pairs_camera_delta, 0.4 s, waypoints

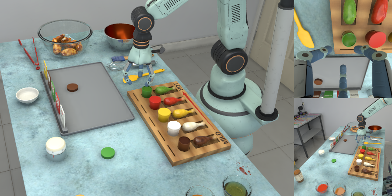R -31 -73 1374, -6 80 59, -11 58 -80, 59, tips 0 -38 147, 33 19 147, -32 19 147. Base. Camera 871, 7 -79 -61

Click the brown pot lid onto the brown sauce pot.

position x=-142 y=-23 z=+6 rotation rx=+0.4 ry=+0.1 rz=-0.1 grip=+1 thumb thumb_x=+0 thumb_y=+0 thumb_z=+0 index index_x=+0 index_y=+0 index_z=+0 middle middle_x=+0 middle_y=+0 middle_z=+0 | base forward=+0 left=+0 turn_left=+0.0
